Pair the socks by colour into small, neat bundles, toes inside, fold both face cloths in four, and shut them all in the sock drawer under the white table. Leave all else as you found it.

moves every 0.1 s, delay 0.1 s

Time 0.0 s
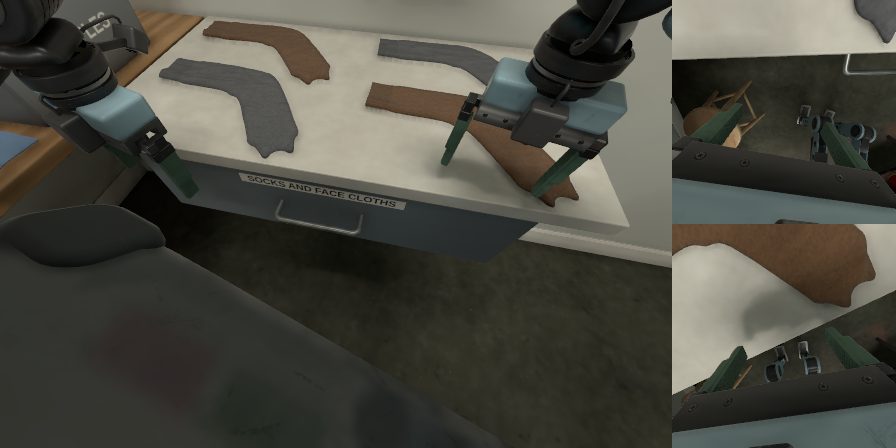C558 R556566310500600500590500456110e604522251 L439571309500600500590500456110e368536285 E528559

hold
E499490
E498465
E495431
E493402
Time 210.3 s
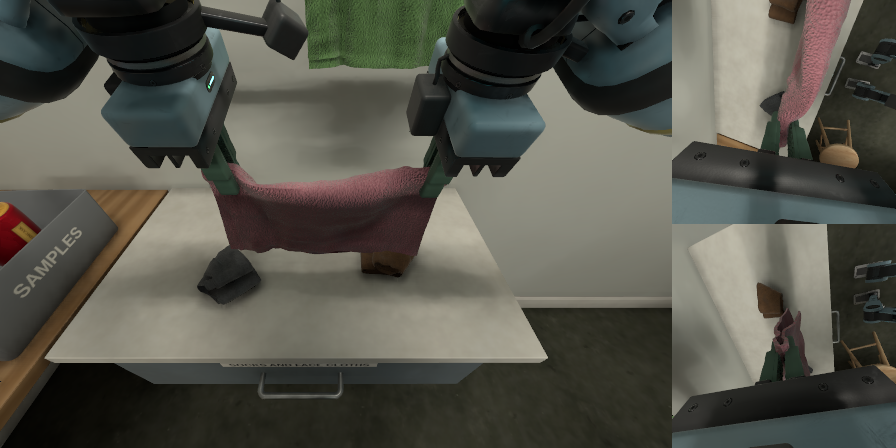C544 R529545309499597526503526403006e598528292 L474545307499597526503526403011e406527285 E500545

hold
E500509
E500529
E500549
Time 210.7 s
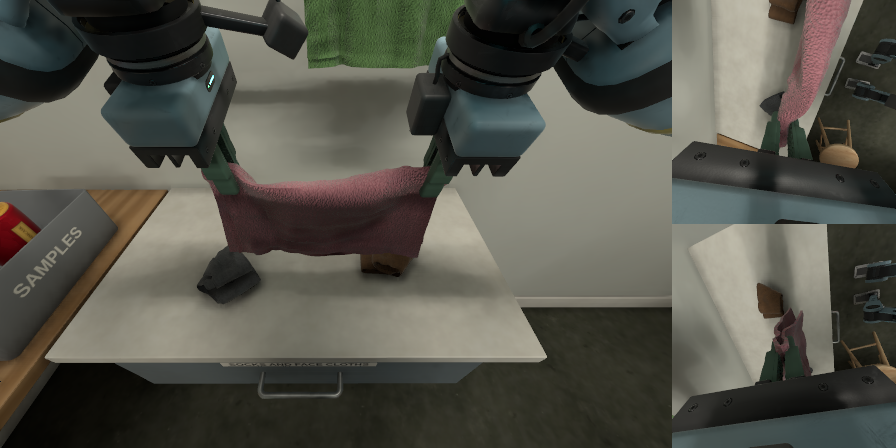C545 R529545309499597526503526403006e598528292 L474544307499597526503526403011e406527285 E500545

E500553
E500538
hold
hold
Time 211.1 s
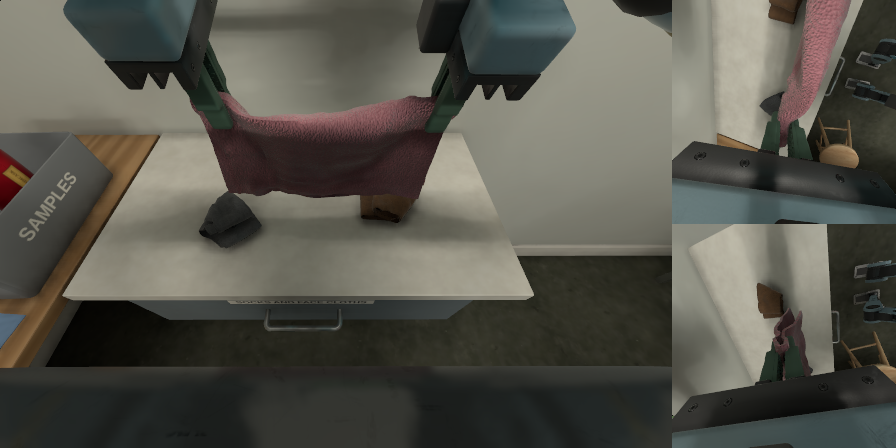C556 R529541312499597526503526403006e598524295 L473540310499597526503526403011e406523288 E500557

hold
hold
hold
hold
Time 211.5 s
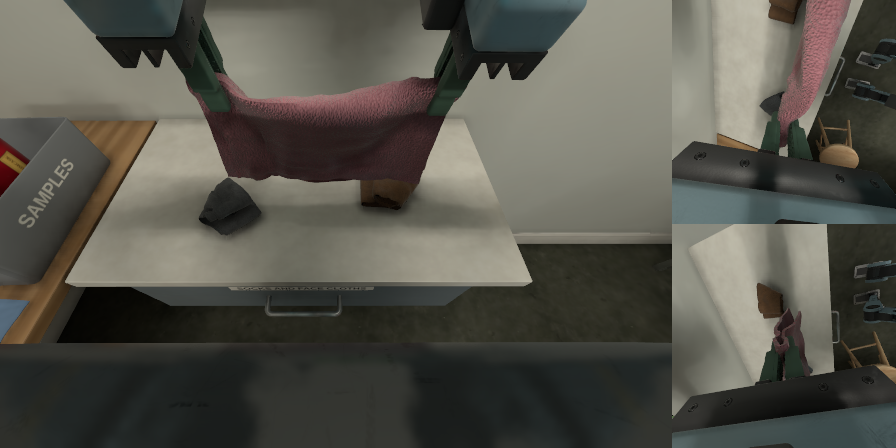C557 R529540312499597526503526403006e598524295 L473540310499597526503526403011e406522288 E500558

hold
hold
hold
hold
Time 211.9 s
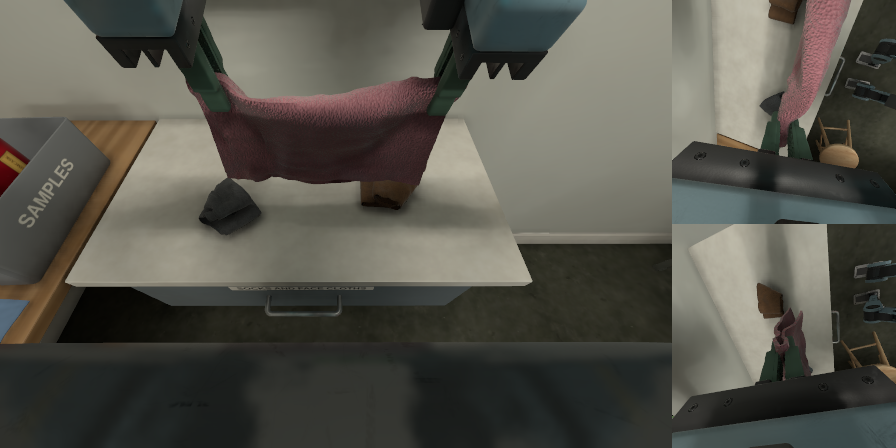C557 R529540312499597526503526403006e598524295 L473540310499597526503526403011e406522288 E500558

hold
hold
hold
hold
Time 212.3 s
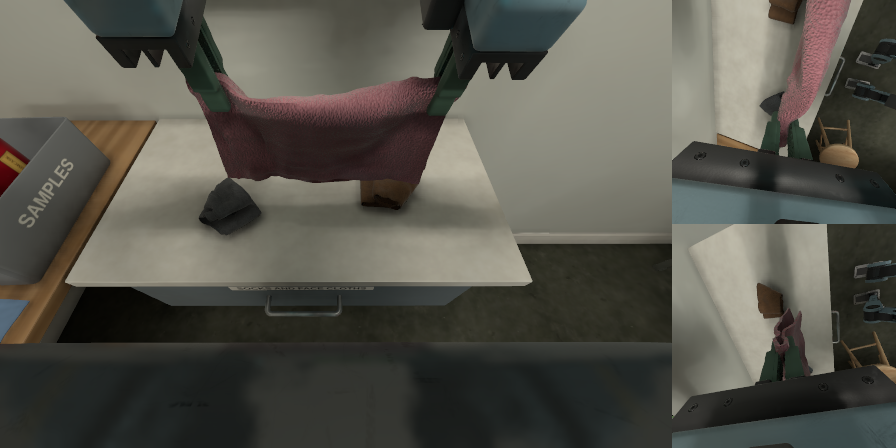C557 R529540312499597526503526403006e598524295 L473540310499597526503526403011e406522288 E500558

hold
R501502498 L501502498
R502505495499500500500e507496496 L502505496499500500500e497496498
R504509492498500500500e511493494 L503510493e494492495
R505512490498500500500e513493492 L503513490498500500500e493492495
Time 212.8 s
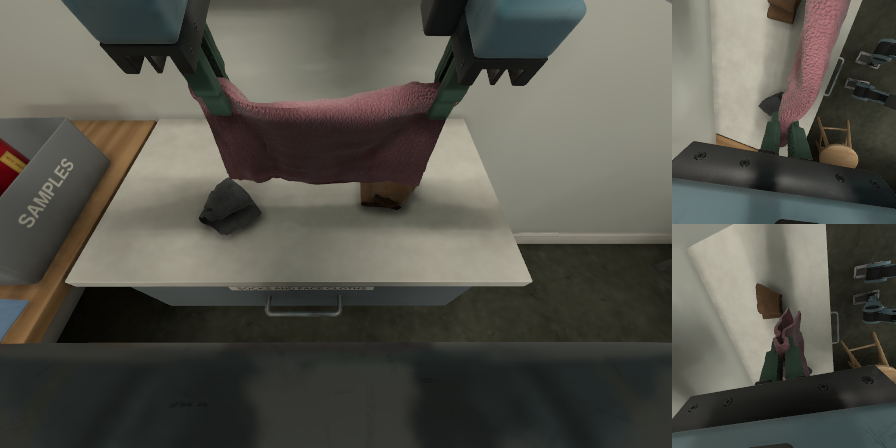C558 R530542311499597525503526403006e599523295 L474541309498597525503525403011e406522288 E500558

R506516488497500500500e514495491 L504517487497500500500e493494496
R507518486496500500500e515495491 L505519487497500499500e494494495
R507520485496500500500e515496491 L505520487497500499500e494494495
R506520486497500500500e513495491 L504521487497500500500e496494496
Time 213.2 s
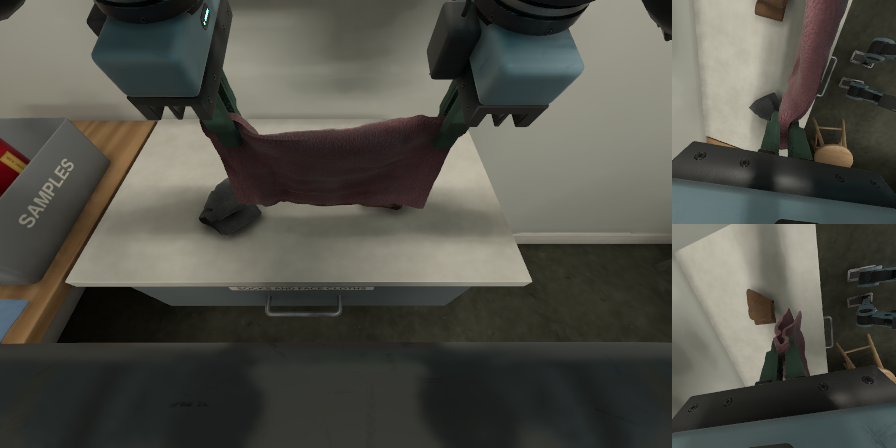C557 R532548306499598522503522402006e605520291 L476548304499598522503522403011e403518286 E500558

R505520486497500500500e511496492 L504521487497500500500e496495497
R504520487496500500500e509502495 L503522487497500500500e498502500
R503520488496500500500 L502521488497500500500e499508502
R503521488497500500500 L502522489497500500500e500510503
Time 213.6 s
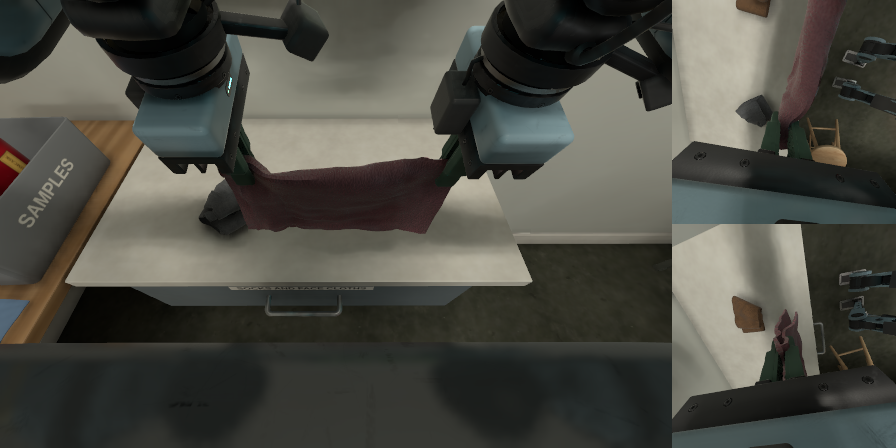C557 R535557300499598518503518402006e610519288 L477558298499598518503518402011e402517285 E500558

R502522488497500500500 L501522489497500499500
R501522488496500500500 L501522488496500500500
R500523487495500500500 L500523488496500500500
R500523488495500500500 L500523489496500500500
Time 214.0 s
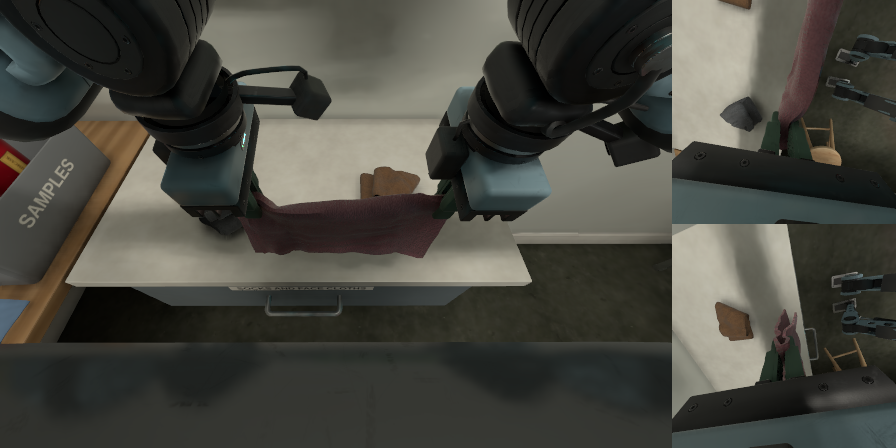C557 R536567295500599513503513401006e612524288 L478567293500599513503513401011e401522286 E500558

R500523489495500500500 L500524490495500500500
R500523491495500500500 L500524491495500500500
R500524495494500500500 L500523496495500500500
R500523501494500500500 L500523502495500500500
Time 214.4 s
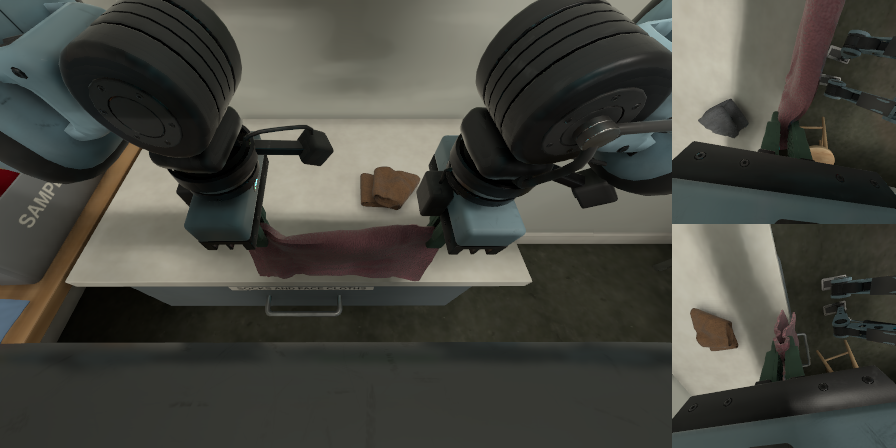C557 R536577290500600506503506400006e612531289 L478578288500600506503506400011e401529287 E500558

R500522509494500500500 L500522509494500500500
R500520515494500500500 L500521514494500500500e500513501
R500518518493500500500e498509502 L500518518493500499500e499510500
R500517518493500500500 L499516519493500500500
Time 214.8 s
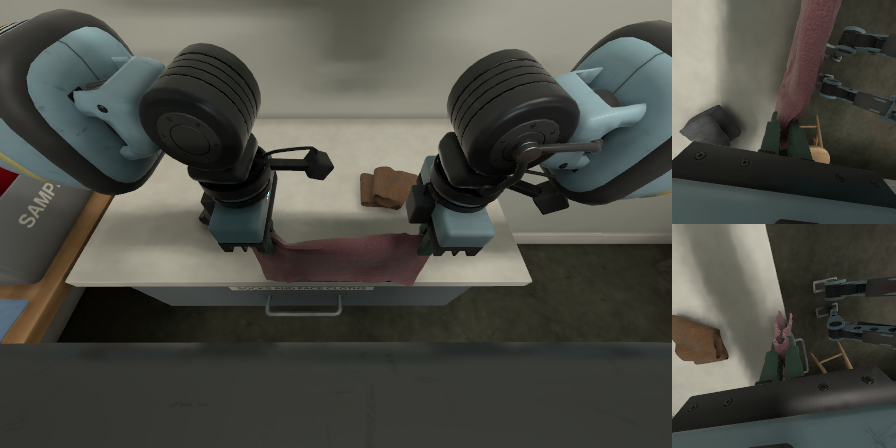C557 R536586294500600497503497400006e612537290 L478587291500600497503497400011e401535288 E500558

R500516519493500500500 L499515520493500500500
R500515520493500500500 L500515520493500500500
R499515521492500500500 L500515520493500499500
R499516520492500500500 L500516520492500499500
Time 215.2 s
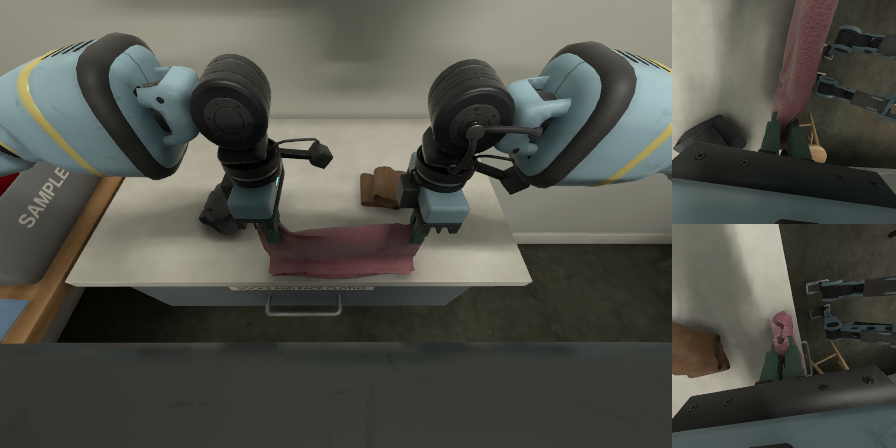C557 R536594302501599486503486401006e610541291 L478594300500599486503486401011e402540289 E500558

R500517519491500500500 L500517520492500500500
R500517519490500500500 L500517518491500500500
R500517518490500500500 L500516518491500500500
R500517518490500500500 L500517518490500500500
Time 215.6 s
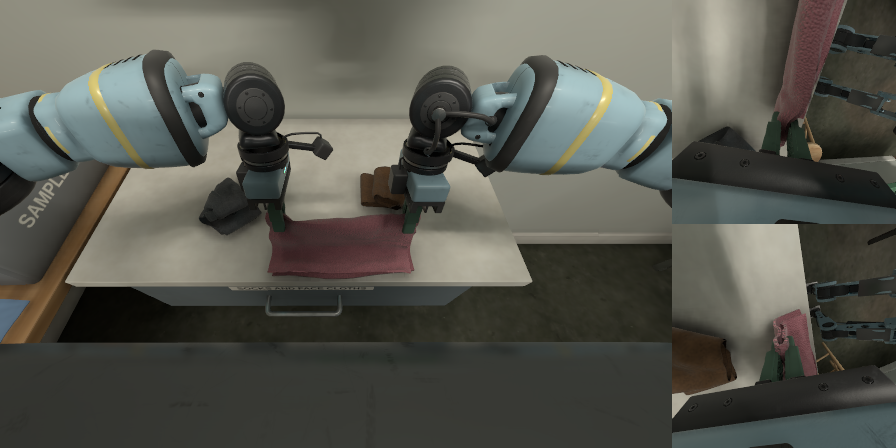C557 R535601310501596472503472404006e604546294 L477601309501596473503473404010e407545291 E500558

R500518518489500500500 L500518519489500500500
R500518518488500500500 L500518518488500499500
R500516515489500500500 L500515515490500499500
R499513513491500500500 L500513513491500500500
